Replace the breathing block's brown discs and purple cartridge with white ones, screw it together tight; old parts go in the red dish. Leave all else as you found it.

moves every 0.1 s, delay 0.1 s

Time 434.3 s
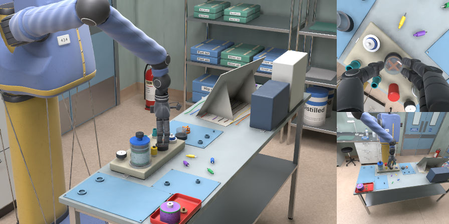C523 R494757779500600500513500401042t500468677i515532678m485532678e435602719

R500499501500538500500
R500499501500547500500t500521493i500482495m500483496
R500499501499550500500m500484496
R500499501499550500500e497516492
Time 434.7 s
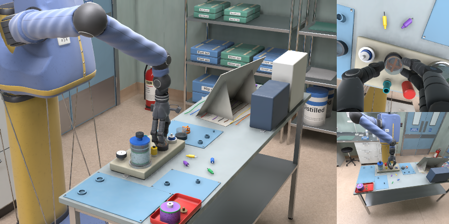C523 R495757779500600499460500408039t500469676i515531678m485530678e432611714

R500499500500551500500
R500499500500551500500e496514493
R499499500500550500500
R499499501499550500500
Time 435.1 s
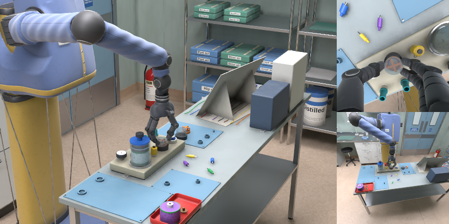C523 R495757779500600500409500458039t500469676i515530678m485530678e431617710

R499499500499551500500
R499499501500550500500e497514495
R499499501500548500500
R499499501500547500500e499506498
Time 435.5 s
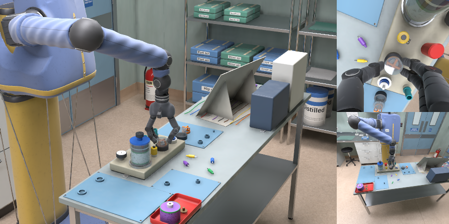C523 R495757778501600499404501528039t500469676i515530678m485530678e429623708

R499499501500548500500
R498499501500549501500e499509498
R498499501500550501500
R498499502500549500500
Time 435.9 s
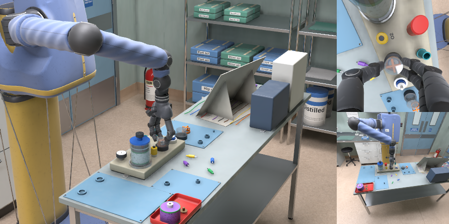C523 R495757778500600499445501583039t500469676i515530678m485530678e428626706

R498499502500542500500
R498499502500533500500e499507499
R499499502500528500500
R499499502500526500500
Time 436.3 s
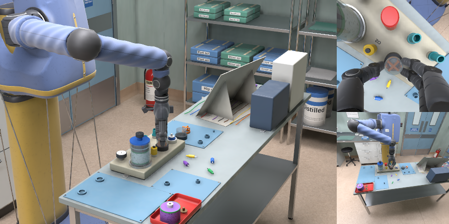C523 R495757778501600499498501600039t500469676i515530678m485530678e427631705

R499499502500526501500
R499499502500526501500
R499499502500518500500
hold
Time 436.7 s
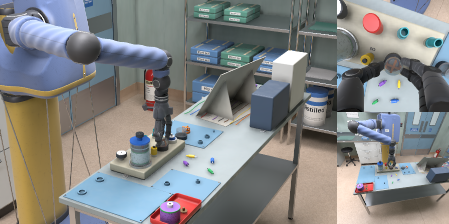C523 R494757778500600500532500595038t500469676i515529678m485531678e427633704

hold
Rt500517495i500488497m500486497
Rt500507498i500496499m500495499
Rt500499500i500501500m500501500
Rt500498500i500502500m500502500
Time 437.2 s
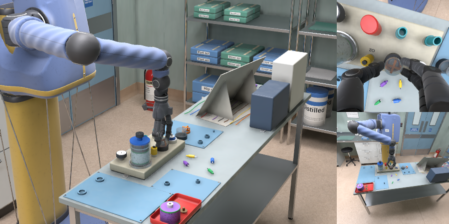C523 R494757778500600500534500594040t500468676i515529678m485531678e426634704

Rt500497500i500503500m500503500
Rt500496500i500504500m500504500
Rt500493500i500508500m500506500
hold
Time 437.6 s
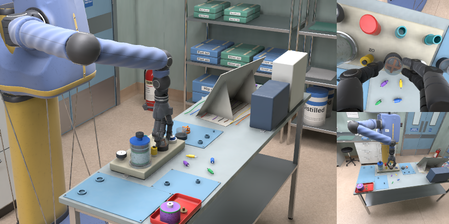C523 R494757778500600500535500594047t500464676i515533678m485535678e426634704

hold
Rt500499500i500502500
R500498502
R500493502e502491503
R500488501e501482503
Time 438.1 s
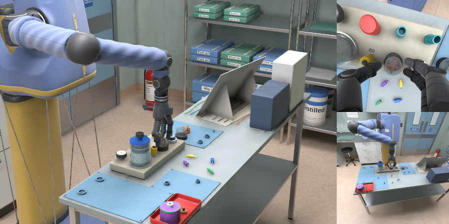C523 R494757778500600500536500593057t500460676i515539678m485539678e426634704

R500484501e501476504
R499485502e500481503
R500488502
R499494501
